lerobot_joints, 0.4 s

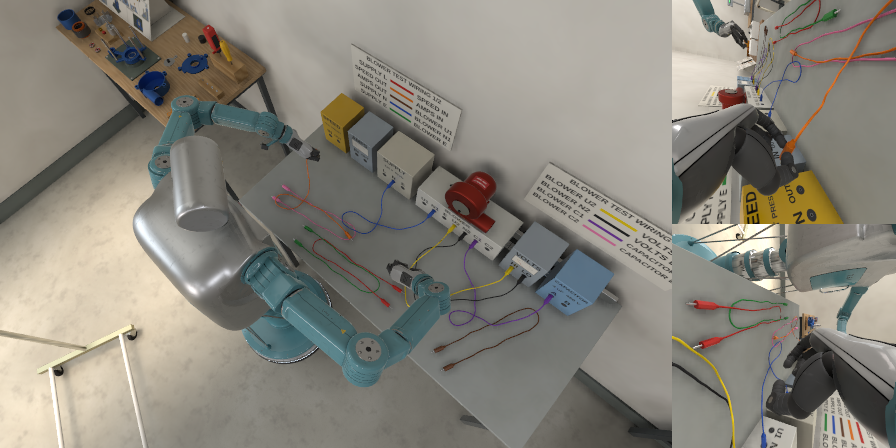R joints 19 98 -40 96 155 -61 -157, 378 -422 138, 58 27 -77, -42 91 0, 13, tips 17 27 106, 18 66 108, 7 44 74. L joints 74 51 -84 112 66 -36 -40, 502 121 115, 58 -2 -82, 5 100 1, 2, tips 17 -34 107, 19 -57 109, 6 -45 63. Torso joints 352. Base. Camera 28 -630 1358, 23 36 -91, 69 -71 -11
{"right_j1.pos": 19.2, "right_j2.pos": 98.0, "right_j3.pos": -40.4, "right_j4.pos": 96.4, "right_j5.pos": 155.3, "right_j6.pos": -61.3, "right_j7.pos": -157.5, "right_grip.pos": 13, "right_thumb_x.pos": 17.4, "right_thumb_y.pos": 27.3, "right_thumb_z.pos": 106.3, "right_index_x.pos": 17.7, "right_index_y.pos": 66.2, "right_index_z.pos": 107.6, "right_middle_x.pos": 6.6, "right_middle_y.pos": 43.8, "right_middle_z.pos": 74.2, "left_j1.pos": 73.9, "left_j2.pos": 51.4, "left_j3.pos": -84.4, "left_j4.pos": 112.5, "left_j5.pos": 65.8, "left_j6.pos": -36.2, "left_j7.pos": -39.8, "left_grip.pos": 2, "left_thumb_x.pos": 17.3, "left_thumb_y.pos": -33.6, "left_thumb_z.pos": 106.9, "left_index_x.pos": 19.3, "left_index_y.pos": -56.9, "left_index_z.pos": 108.5, "left_middle_x.pos": 6.2, "left_middle_y.pos": -44.9, "left_middle_z.pos": 63.0, "t1.pos": 352.3, "forward.pos": 0.0, "left.pos": 0.0, "turn_left.pos": 0.0}

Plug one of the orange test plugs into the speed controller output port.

{"right_j1.pos": 19.2, "right_j2.pos": 98.1, "right_j3.pos": -40.5, "right_j4.pos": 96.4, "right_j5.pos": 155.4, "right_j6.pos": -61.3, "right_j7.pos": -157.5, "right_grip.pos": 14, "right_thumb_x.pos": 17.4, "right_thumb_y.pos": 27.1, "right_thumb_z.pos": 106.4, "right_index_x.pos": 17.2, "right_index_y.pos": 67.0, "right_index_z.pos": 108.1, "right_middle_x.pos": 6.6, "right_middle_y.pos": 43.9, "right_middle_z.pos": 74.4, "left_j1.pos": 71.5, "left_j2.pos": 42.0, "left_j3.pos": -87.5, "left_j4.pos": 90.6, "left_j5.pos": 78.3, "left_j6.pos": -27.5, "left_j7.pos": -58.6, "left_grip.pos": 0, "left_thumb_x.pos": 19.4, "left_thumb_y.pos": -51.5, "left_thumb_z.pos": 95.9, "left_index_x.pos": 22.1, "left_index_y.pos": -40.0, "left_index_z.pos": 97.0, "left_middle_x.pos": 6.3, "left_middle_y.pos": -44.9, "left_middle_z.pos": 63.1, "t1.pos": 352.3, "forward.pos": 0.0, "left.pos": -0.3, "turn_left.pos": 0.0}
